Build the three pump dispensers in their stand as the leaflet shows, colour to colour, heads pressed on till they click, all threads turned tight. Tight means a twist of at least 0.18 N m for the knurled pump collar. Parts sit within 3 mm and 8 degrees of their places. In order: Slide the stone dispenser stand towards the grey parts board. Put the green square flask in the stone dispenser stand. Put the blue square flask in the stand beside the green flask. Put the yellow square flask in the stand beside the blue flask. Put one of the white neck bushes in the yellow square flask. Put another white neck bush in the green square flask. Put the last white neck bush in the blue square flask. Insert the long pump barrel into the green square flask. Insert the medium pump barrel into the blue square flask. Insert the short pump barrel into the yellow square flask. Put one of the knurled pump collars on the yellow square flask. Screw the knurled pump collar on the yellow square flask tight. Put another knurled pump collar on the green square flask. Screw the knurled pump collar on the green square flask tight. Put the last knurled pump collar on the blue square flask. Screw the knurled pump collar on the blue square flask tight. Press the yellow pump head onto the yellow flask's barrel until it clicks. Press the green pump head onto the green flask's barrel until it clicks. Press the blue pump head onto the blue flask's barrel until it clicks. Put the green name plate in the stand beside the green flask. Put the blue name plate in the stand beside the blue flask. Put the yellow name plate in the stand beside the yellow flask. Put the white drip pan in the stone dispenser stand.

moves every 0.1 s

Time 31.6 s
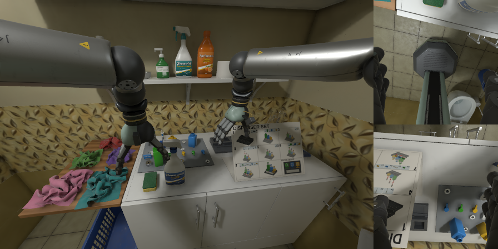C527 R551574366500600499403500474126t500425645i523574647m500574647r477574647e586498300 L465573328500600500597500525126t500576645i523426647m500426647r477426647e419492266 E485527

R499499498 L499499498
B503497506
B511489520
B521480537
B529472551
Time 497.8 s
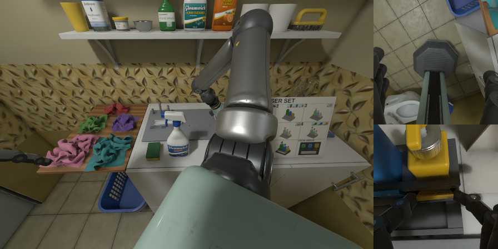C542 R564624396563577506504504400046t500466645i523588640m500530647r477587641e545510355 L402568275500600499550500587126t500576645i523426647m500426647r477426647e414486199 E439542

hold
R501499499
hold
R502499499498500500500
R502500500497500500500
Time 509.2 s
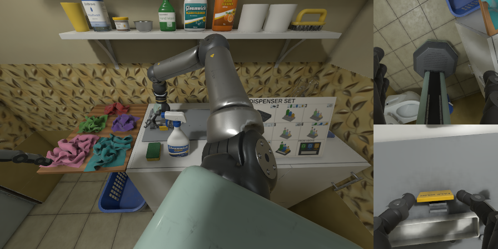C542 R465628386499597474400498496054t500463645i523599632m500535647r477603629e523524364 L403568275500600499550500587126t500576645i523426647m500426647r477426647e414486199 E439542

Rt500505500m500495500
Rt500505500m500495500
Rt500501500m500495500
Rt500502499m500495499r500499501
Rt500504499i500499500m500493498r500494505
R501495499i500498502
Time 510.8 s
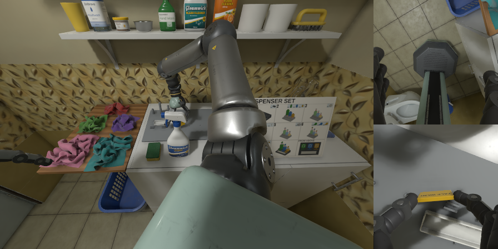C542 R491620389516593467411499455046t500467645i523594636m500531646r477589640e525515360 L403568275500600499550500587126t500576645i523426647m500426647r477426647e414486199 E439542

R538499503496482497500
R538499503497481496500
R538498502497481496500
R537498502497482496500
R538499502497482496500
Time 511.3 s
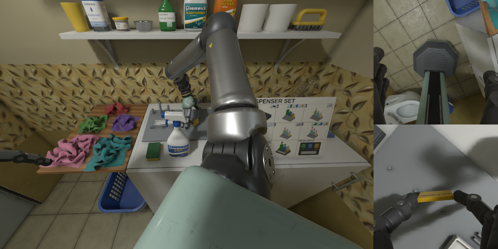C542 R515619392533589469434499425046t500467645i523594636m500531646r477588640e523511358 L403568275500600499550500587126t500576645i523426647m500426647r477426647e414486199 E439542

R539499502498482496500
R538498503498482496500
R538498502498481495500
R537498502499482495500
R538499502499482495500
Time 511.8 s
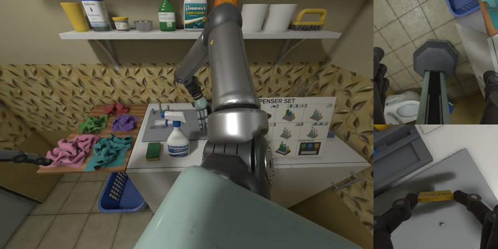C542 R536619394549585480464499407046t500467645i523594636m500531646r477588640e525507356 L403568275500600499550500587126t500576645i523426647m500426647r477426647e414486199 E439542

R538499502499482495500
R538498502500482495500
R538498502500482496500
R535500501499483496500
R527506500500488497500
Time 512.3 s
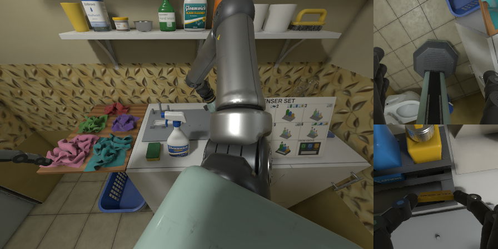C542 R557619396560580497497498400046t500467645i523594636m500531646r477588640e530503353 L402568275500600499550500587126t500576645i523426647m500426647r477426647e414486199 E439542

R518509500500494498500
R509505499500497499500
hold
hold
R500499498
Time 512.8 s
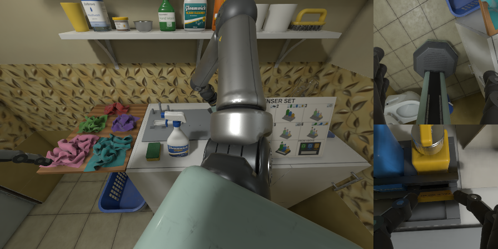C542 R562622397561579501503498400046t500467645i523594636m500531646r477588640e532504353 L402568275500600499550500587126t500576645i523426647m500426647r477426647e414486199 E439542

hold
R501499499501500500500
R503500499502500500500
R505500498503500500500
R506500498504499500500
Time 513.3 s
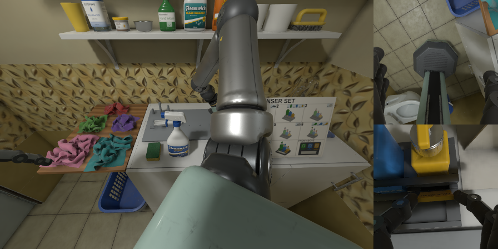C542 R563622397562579503503501400046t500467645i523594636m500531646r477588640e533503353 L402568275500600499550500587126t500576645i523426647m500426647r477426647e414486199 E439542

R506500498504499499500
R506500498504499499500
R505501498503499500500
R503501498502500500500
R501501498
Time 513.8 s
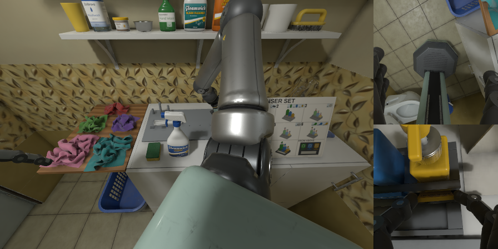C542 R565623396562578508505507400046t500467645i523594636m500531646r477588640e534503352 L402568275500600499550500587126t500576645i523426647m500426647r477426647e414486199 E439542

hold
R500500499
R501501499
hold
R500500498
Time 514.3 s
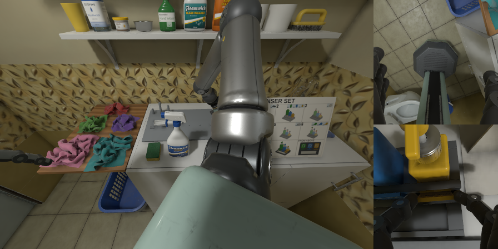C542 R565624396562578508505507400046t500467645i523594636m500531646r477588640e534504353 L402568275500600499550500587126t500576645i523426647m500426647r477426647e414486199 E439542

R500500497
R500499497499500500500
R501499498
R501500498498501500500
R501501499497501500500
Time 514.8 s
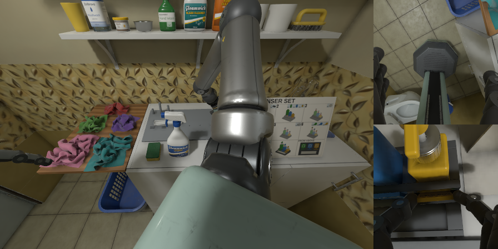C542 R565624396562578507504505400046t500467645i523594636m500530646r477588640e534504353 L402568275500600499550500587126t500576645i523426647m500426647r477426647e414486199 E439542

R501501499496501500500
R501498498500500500500
hold
hold
hold
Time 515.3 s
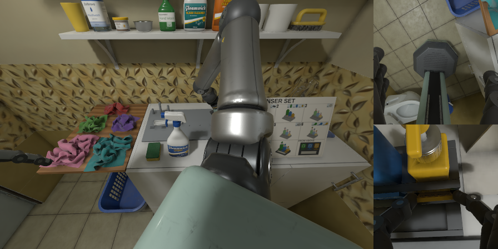C542 R565624396562578506504504400046t500466645i523594636m500530647r477588640e534504353 L402568275500600499550500587126t500576645i523426647m500426647r477426647e414486199 E439542

hold
hold
R500499498499500500500
R500499498498500500500
R501500499497500500500
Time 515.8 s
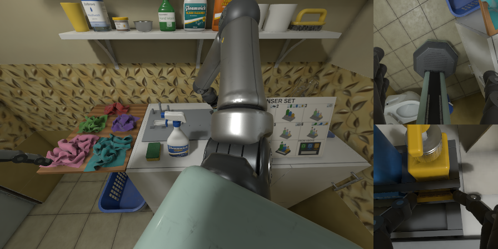C542 R565624396562578505504503400046t500466645i523594636m500530647r477588640e534505353 L402568275500600499550500587126t500576645i523426647m500426647r477426647e414486199 E439542

R501500500497501500500
R501500500497501500500
R502500500497501500500
R502500500497501500500
hold
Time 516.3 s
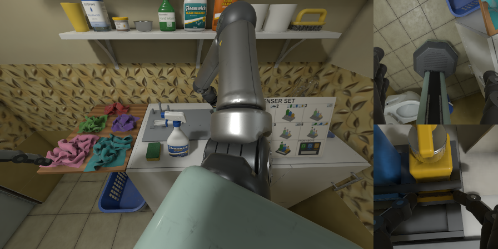C542 R566625397562578499502497400046t500466645i523594636m500530646r477588640e533507355 L402568275500600499550500587126t500576645i523426647m500426647r477426647e414486199 E439542

hold
hold
R501498498
R501497498
R502496499
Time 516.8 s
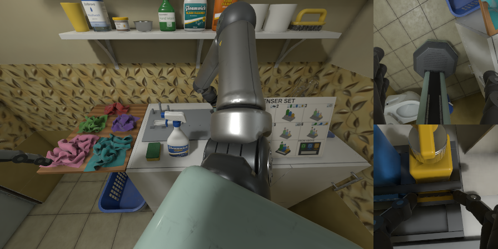C542 R566625397562578499502497400046t500466645i523594636m500530647r477588640e533507355 L402568275500600499550500587126t500576645i523426647m500426647r477426647e414486199 E439542

R504497499
hold
hold
hold
Rt500503500m500497500r500503498
Rt500499500m500499500r500501500
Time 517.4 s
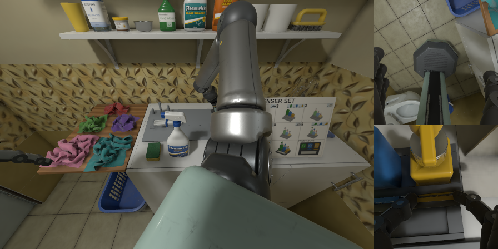C542 R567624397562578499502497400046t500466645i523594636m500530647r477588640e533506355 L402568275500600499550500587126t500576645i523426647m500426647r477426647e414486199 E439542

Rm500501500
Rt500499500
Rt500499500m500501500r500499500
Rt500499500m500501500r500498501
Rt500495500m500504500r500497502
